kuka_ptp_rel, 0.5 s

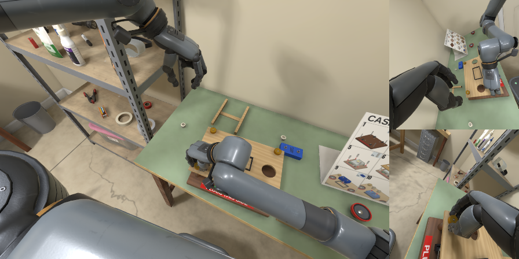R joints 32 30 -70 122 27 -65 23, 372 105 928, -1 -1 -100, 42 91 -1, 16, tips 14 30 123, 25 62 124, 6 63 123, -13 42 57. L joints 86 98 -70 128 126 -56 -25, 469 178 1198, 0 0 -100, -34 94 0, 32, tips 17 -22 123, 26 -71 125, 6 -71 125, -13 -40 66. Torso joints 747. Base. Camera 119 25 1493, 57 20 -80, 34 -94 0

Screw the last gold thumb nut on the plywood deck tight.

R: PTP_REL {A1 -0.09, A2 -0.04, A3 -0.10, A4 0.22, A5 -0.27, A6 -0.17, A7 0.15}
R: GRIP(23.9)
R: SET_thumb({thumb_x -4.7, thumb_y -18.0, thumb_z 4.4})
R: SET_index({index_x 0.7, index_y 10.5, index_z 2.3})
R: SET_middle({middle_x 0.0, middle_y 9.1, middle_z 2.1})
R: SET_ring({ring_x -0.1, ring_y -1.1, ring_z 1.1})
L: PTP_REL {A1 0.05, A2 0.24, A3 0.07, A4 0.28, A5 0.06, A6 0.04, A7 0.07}
L: GRIP(32.2)
